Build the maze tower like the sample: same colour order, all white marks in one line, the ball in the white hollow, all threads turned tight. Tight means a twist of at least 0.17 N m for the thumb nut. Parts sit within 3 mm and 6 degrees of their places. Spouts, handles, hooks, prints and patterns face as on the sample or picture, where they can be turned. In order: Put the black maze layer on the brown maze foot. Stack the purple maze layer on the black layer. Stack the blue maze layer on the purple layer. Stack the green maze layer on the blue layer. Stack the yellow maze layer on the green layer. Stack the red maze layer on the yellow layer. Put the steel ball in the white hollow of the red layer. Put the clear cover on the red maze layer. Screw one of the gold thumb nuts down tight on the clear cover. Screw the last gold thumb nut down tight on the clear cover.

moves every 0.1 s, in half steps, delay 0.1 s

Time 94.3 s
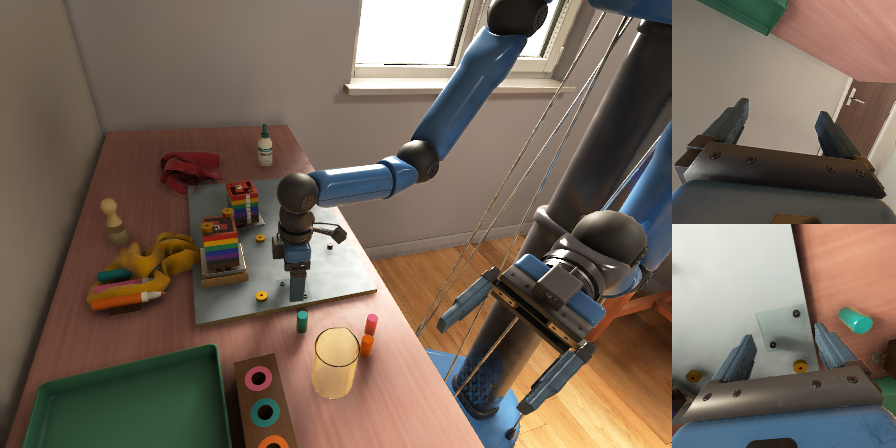C536 R489649397499600500523501403083e554592444 L543582307424531443563514423094e642606381

R502520501
R500522502
R500518500
R502512500
hold
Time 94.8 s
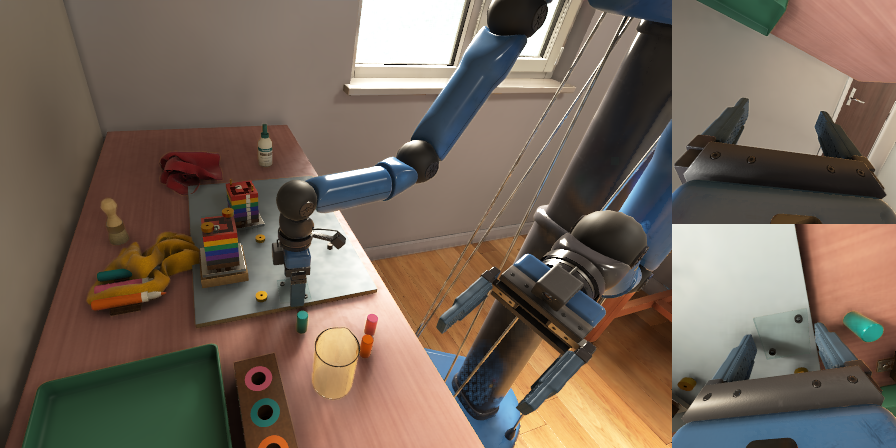C536 R489653397500600500524500403083e554592444 L543582307424531443563514423094e642606381

hold
R500498500500498500460
R500498500500498500460
R500500500500500500460
R500500500
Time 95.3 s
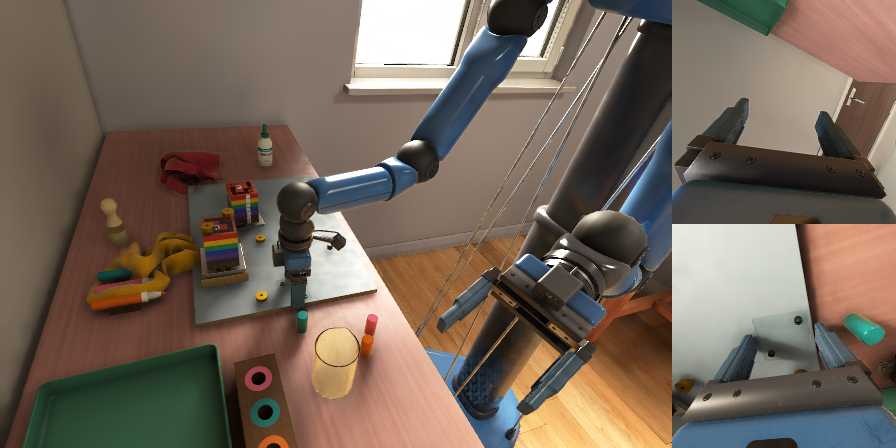C536 R490654397500600500525500403083e554592444 L543582307424531443563514423094e642606381

hold
R500498500500500500460
R500498500500500500490
R500500500500500500490
R500500502500500500490
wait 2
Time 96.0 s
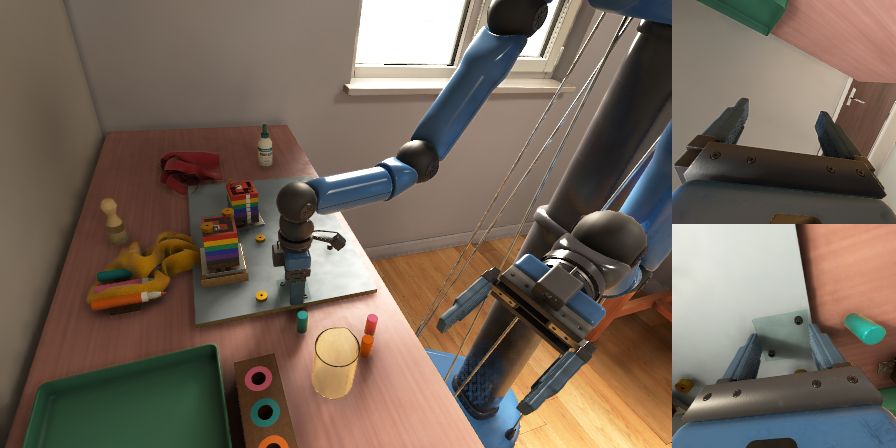C536 R490654397500600500525500403067e554592444 L543582307424531443563514423094e642606381

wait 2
R500486500
R497470505
R485462522500498500500
R473458542500496500500
R461454559500494500500
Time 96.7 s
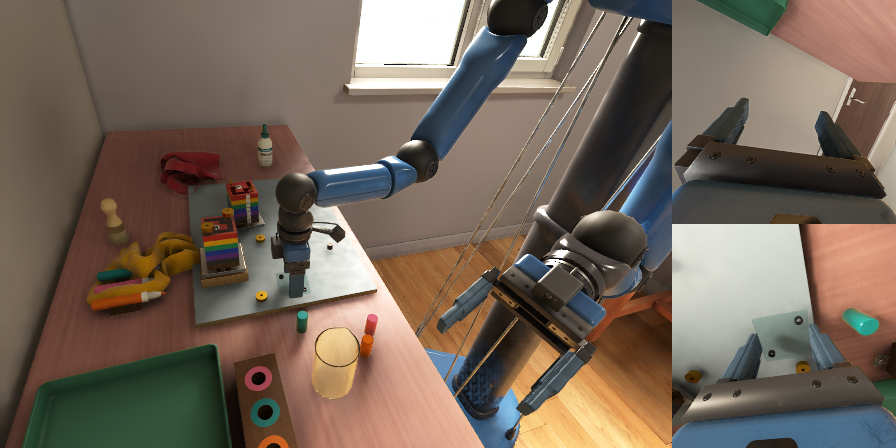C536 R488648399500600500525500403067e553592445 L543582306424531443563514423094e642606381

R451450574500494500500
R446448580500494500500
R446448582500492500500
R448450581500492500500
R448450579502494500500
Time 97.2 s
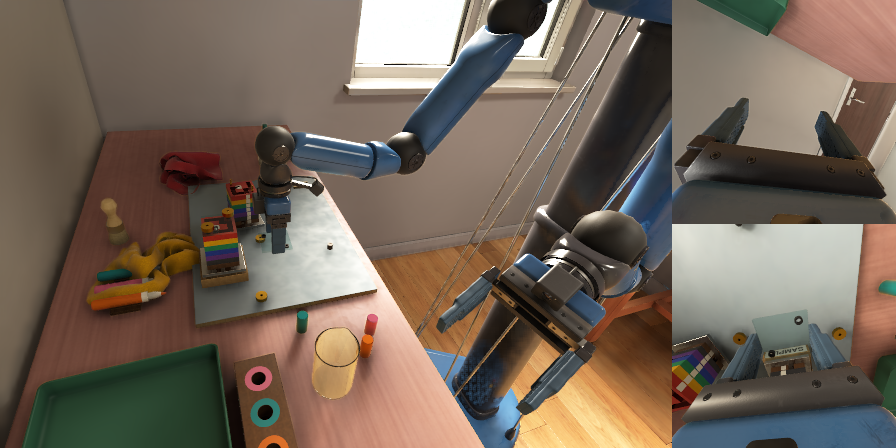C536 R475635419500600499531499405067e547590452 L543582307424531443563514423094e642606381

R448450579502494500500
R448450579500494500500
R446450582500494500500
R446452582500494500500
R449460577500494502500
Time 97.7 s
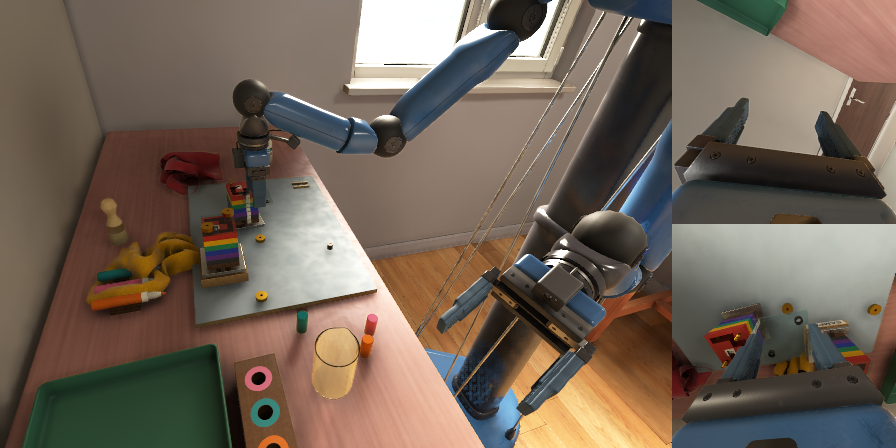C536 R461621442501600499537499407067e535583460 L543582306424531443563514423094e642606381

R456472569
R466500552502498500500
R478528534500498500500
R490536517500498502500
R497532505
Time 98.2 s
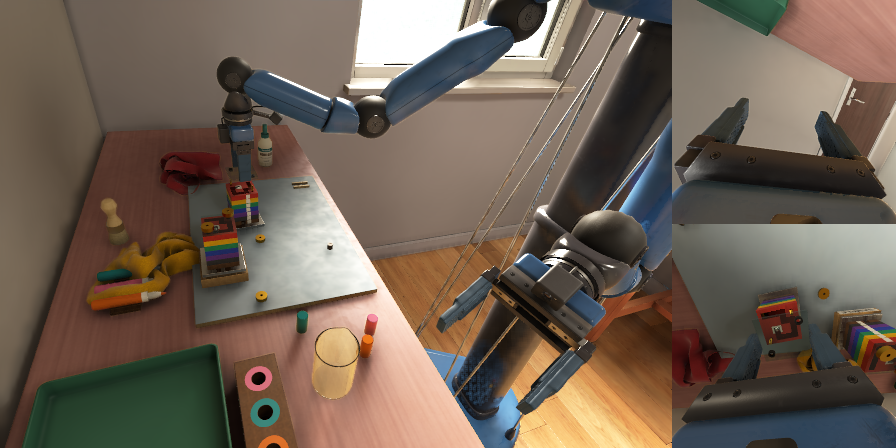C536 R450618459501600499541499409067e527576467 L543582307424531443563514423094e642606381

R500518500
R502504500500500500500
hold
hold
R500500500
R498502499
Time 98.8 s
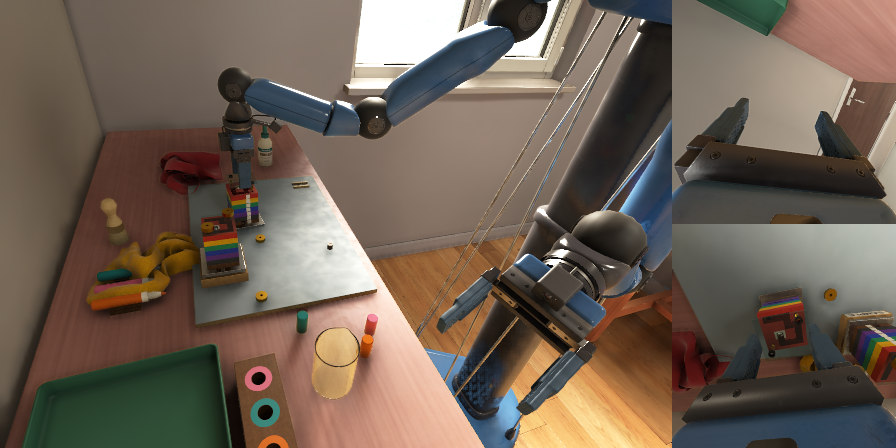C536 R449622459500600500541500409067e528577467 L543582307424531443563514423094e642606381

R498506499
R500508500500498500500
R502508500
R500508500
R500508500
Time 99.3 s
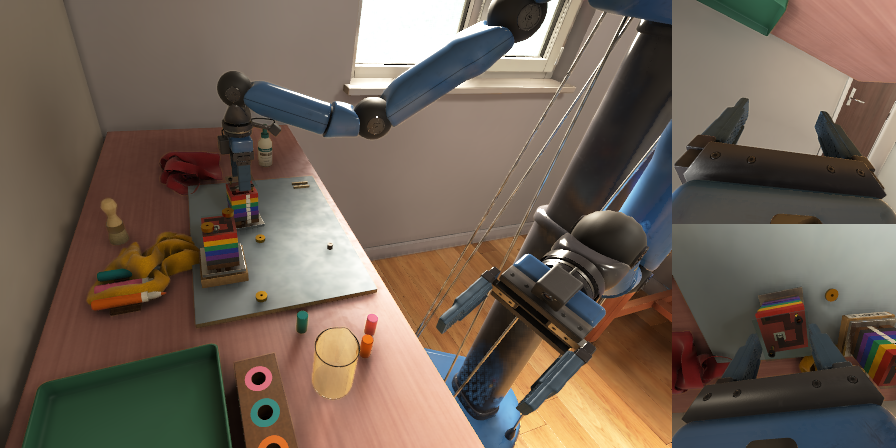C536 R449624459500600500542500409067e528577467 L543582307424531443563514423094e642606381

R500506502
R500506500
hold
hold
hold
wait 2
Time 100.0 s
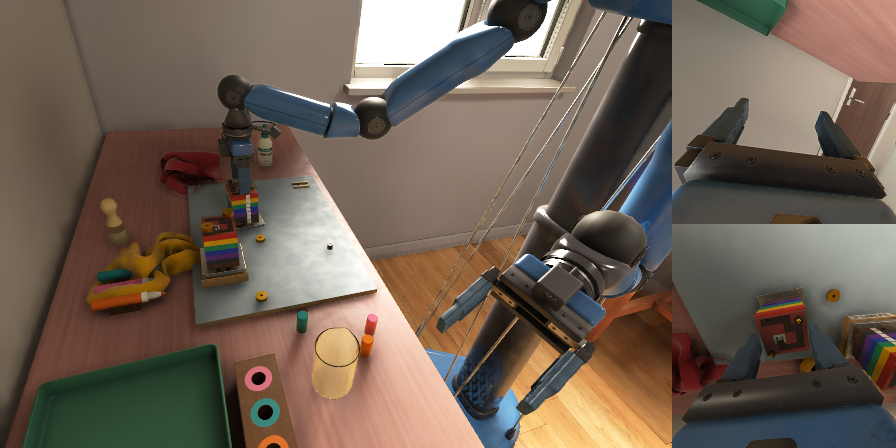C536 R449626459500600500542500409067e528577467 L543582307424531443563514423094e642606381

R502500501
R502502501
R502506501
R502506500
R500506500
R500506500
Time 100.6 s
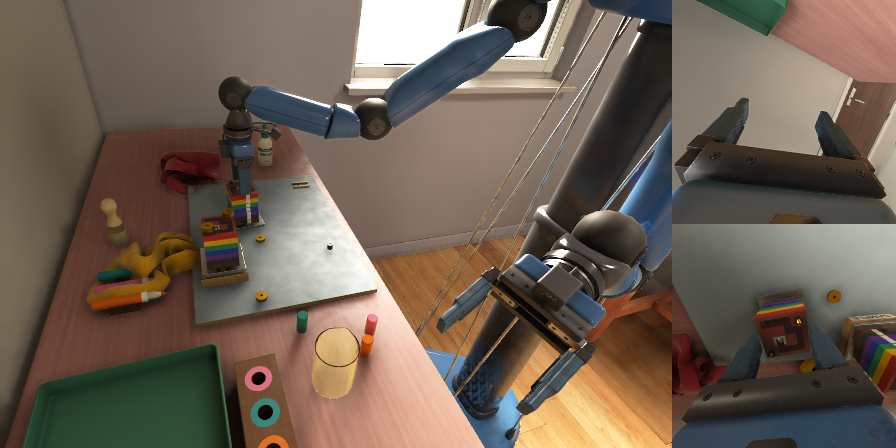C536 R449627459500600500542500409067e528578467 L543582307424531443563514423094e642606381

hold
hold
hold
R502500500501502496500
R504500499503502489500
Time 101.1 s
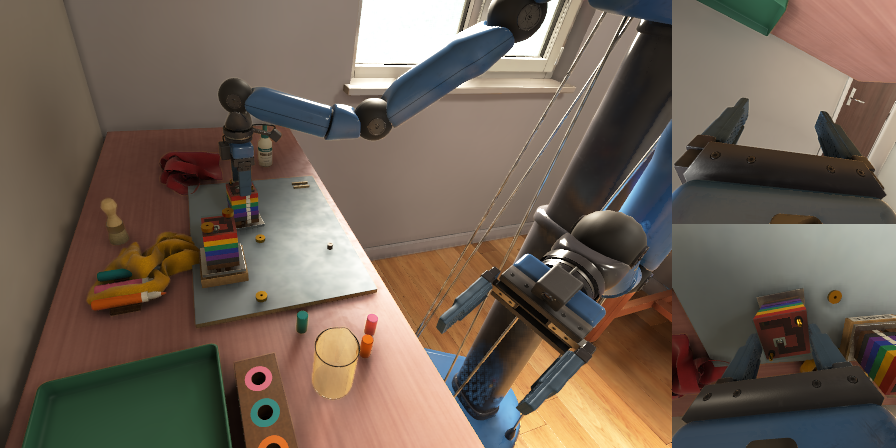C536 R449628459501600500542500409067e528578467 L543582307424531443563514423094e642606381

R502500501503500487500
hold
R502504501
R500506502
hold
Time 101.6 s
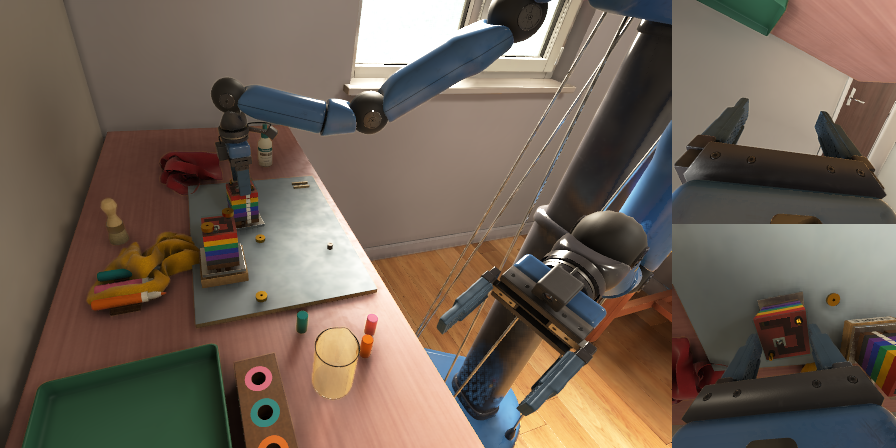C536 R449628459506600502542499409067e525574467 L544582306424531443563514423094e642606381

R500506500
hold
R501506498
hold
R502508501
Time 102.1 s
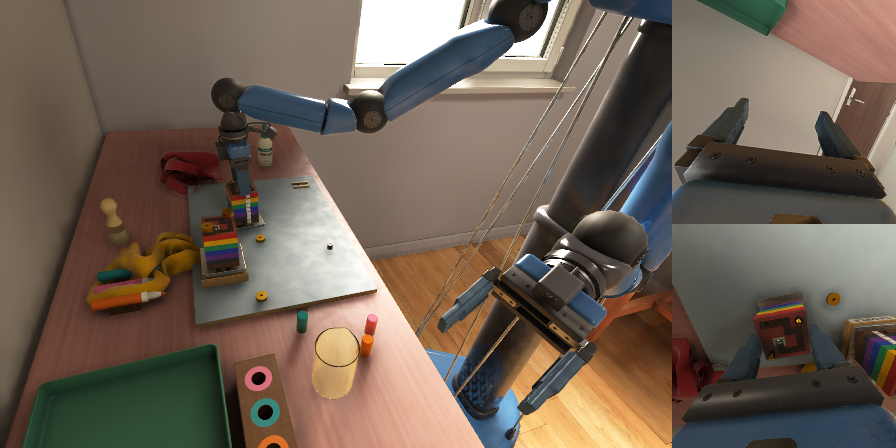C536 R449628459506600502541499409067e525573467 L544582307424531443563514423094e642606381

hold
hold
hold
hold
hold
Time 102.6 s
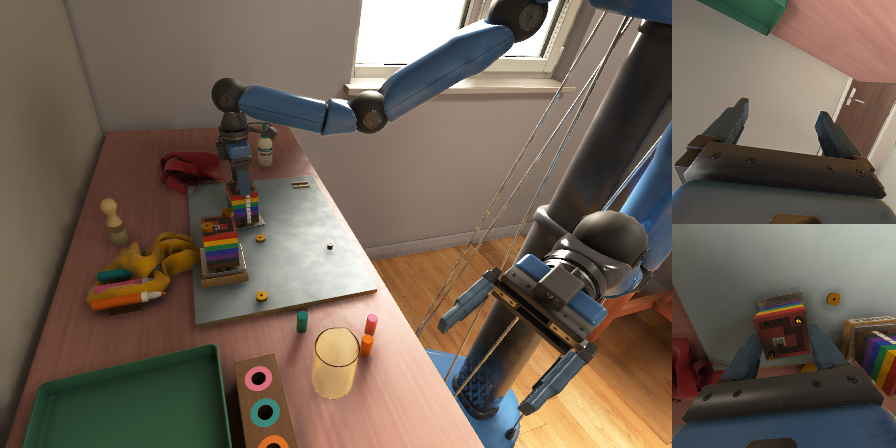C536 R449628459506600502541499409067e525574467 L544582306424531443563514423094e642606381

hold
R504508501500500494500
R505508503499500490500
R505510503499500490500
R503512503
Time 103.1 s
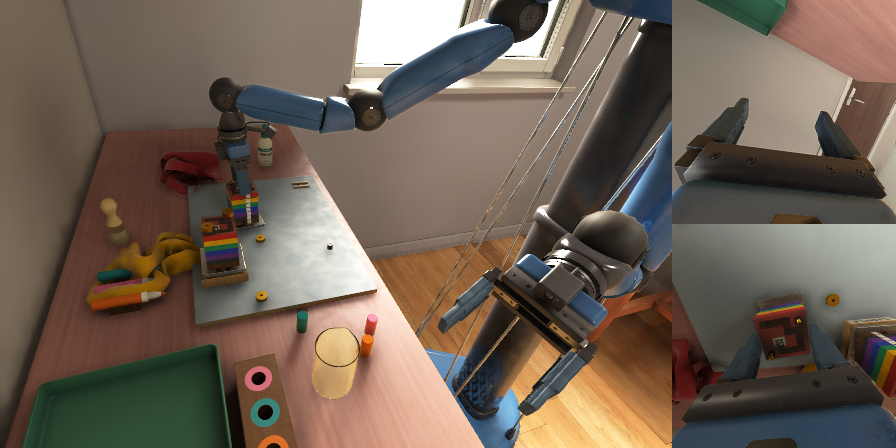C536 R449627459509600502542498409067e524572467 L544582306424531443563514423094e642606381

hold
R502512501
hold
R504512499
hold
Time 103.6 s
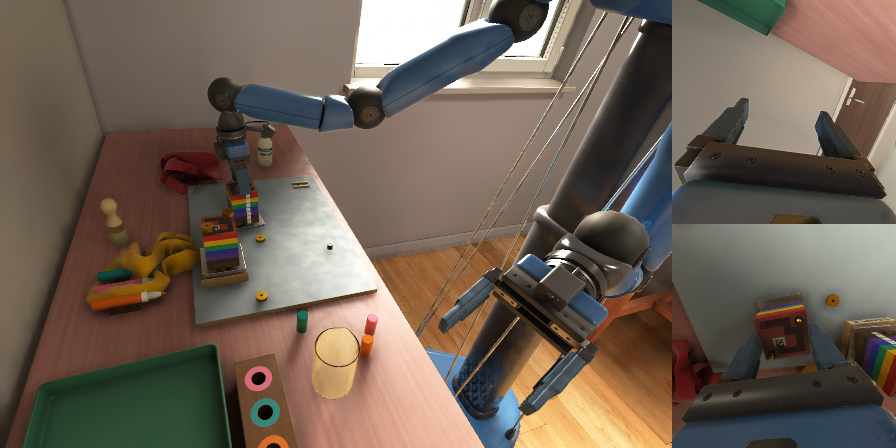C536 R449627459509600502542498409067e523571467 L544582306424531443563514423094e642606381

R506514500
hold
R505516503
hold
hold
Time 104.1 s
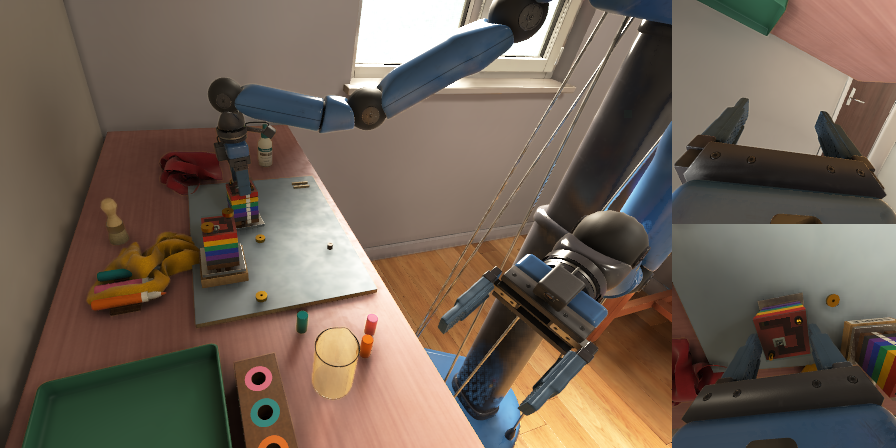C536 R449628459509600502542498409067e523571467 L544582306424531443563514423094e642606381

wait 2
R504510501
hold
R504510501499498496500
R505510503
hold
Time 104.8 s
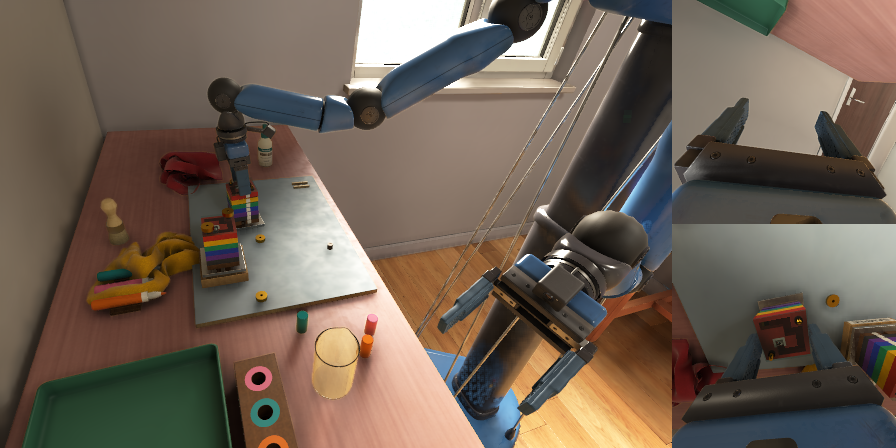C536 R449628459509600502542498409067e523571467 L544582306424531443563514423094e642606381

hold
R504512501
R504514501
hold
hold
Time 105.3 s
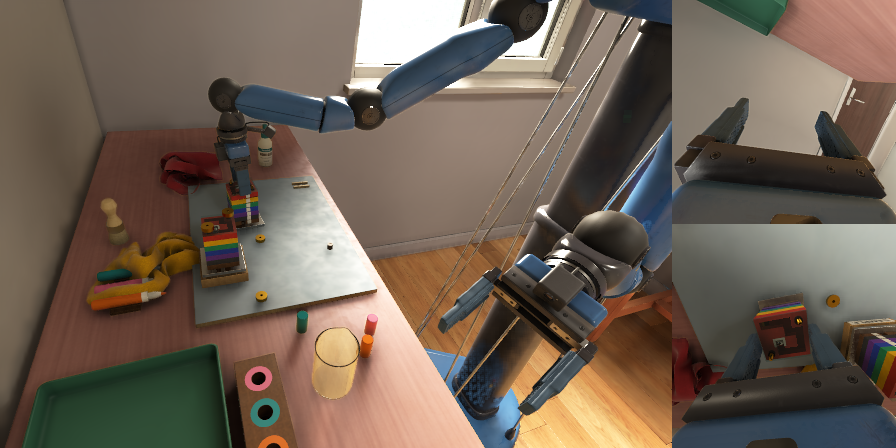C536 R449628459509600502542498409067e523572467 L544582306424531443563514423094e642606381

R504512501
R502510501499502496500
R502508501500502498500
R502508501498502500500
R502510501499500502500
R502510501499500504500
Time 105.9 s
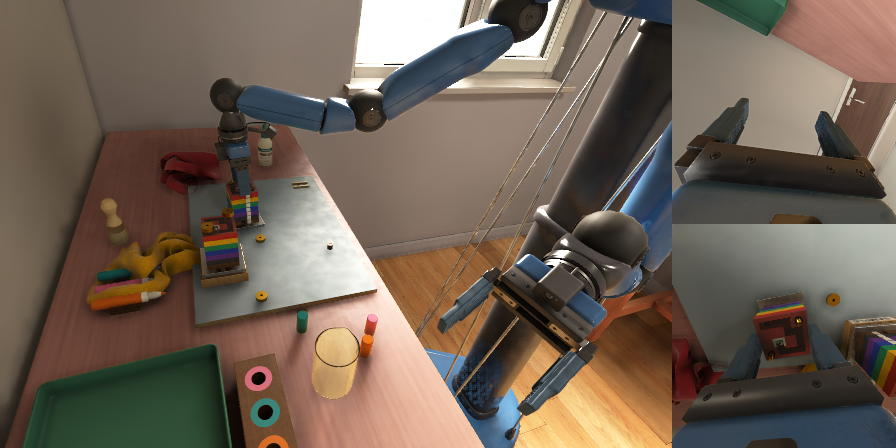C536 R449628459507600501541498409067e524573467 L544582306424531443563514423094e642606381

R504510501497500505500
R502508501497500505500
R502508501499500504500
R502508501499500502500
hold
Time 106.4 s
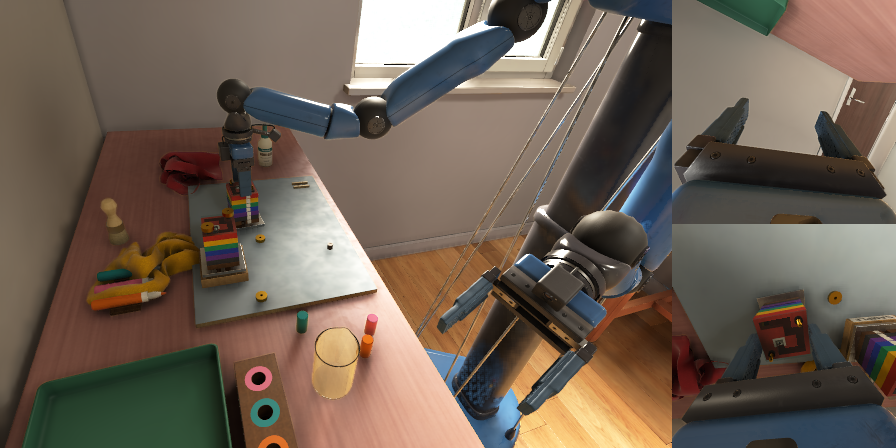C536 R449628459501600501542500409067e528577467 L544582306424531443563514423094e642606381

hold
R500500500500500500500
hold
hold
hold
hold
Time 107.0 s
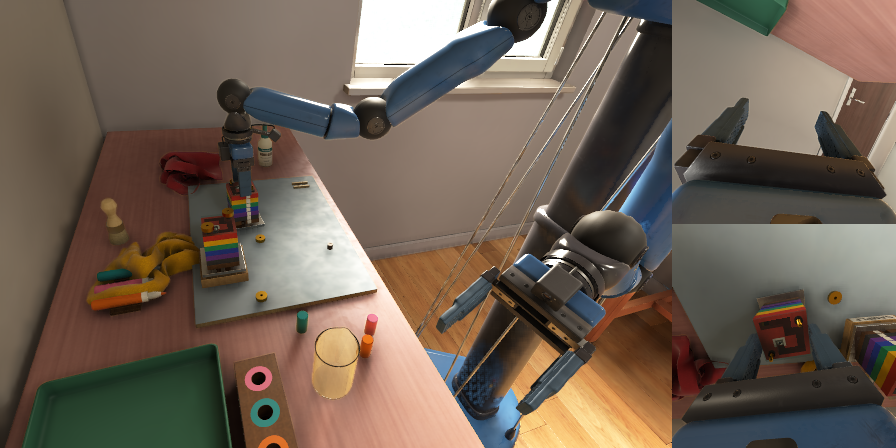C536 R449628459502600501542500409067e528577467 L543582307424531443563514423094e642606381

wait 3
R500500500500500500513
R500504500
R500506500498500500500
hold
hold
R498502500
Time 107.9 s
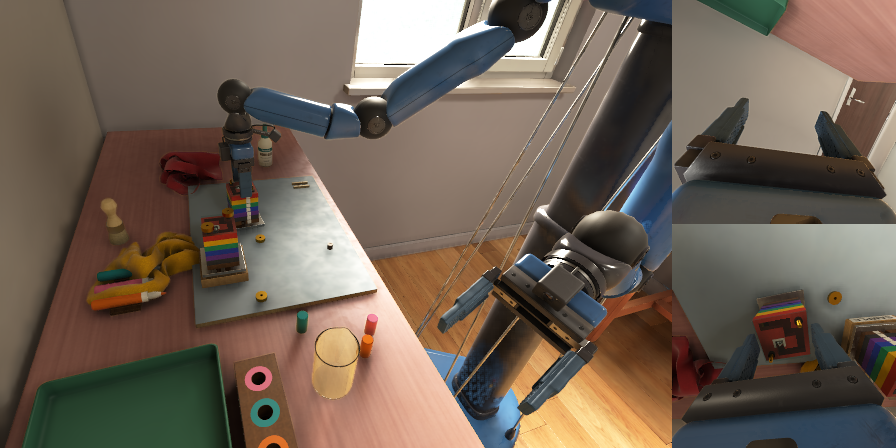C536 R450629459501600500542500409080e528577467 L544582307424531443563514423094e642606381

hold
hold
hold
hold
R500486500
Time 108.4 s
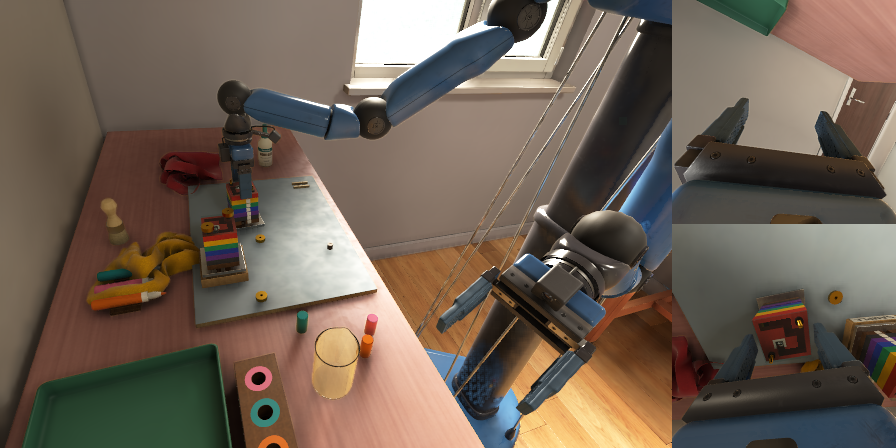C536 R449629459501600500542499409080e528577467 L543582307424531443563514423094e642606381

R502472500500498500500
R508464490500488500500
R517464477500476500463
R531472459500462500500
R543482442500452500500
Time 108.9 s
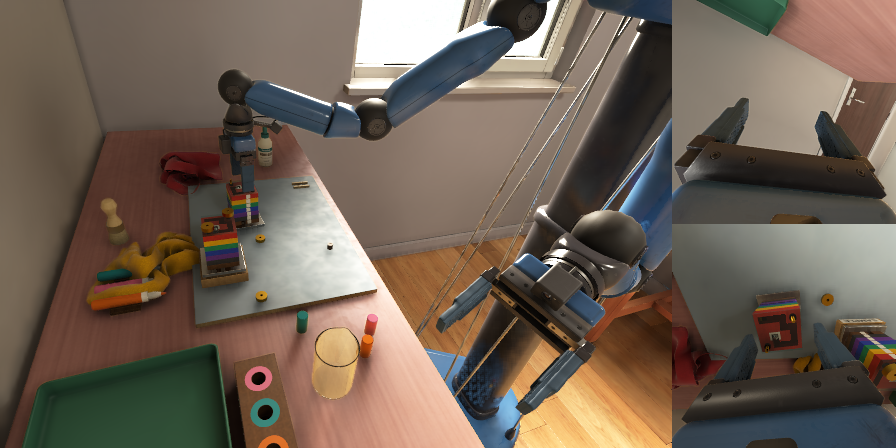C536 R451622457501600500550499413080e529578466 L543582307424531443563514423094e642606381

R546494437500450500500
R543508440500452500500
R533534450500458500500
R524558465500466500500
R515568480498472500500
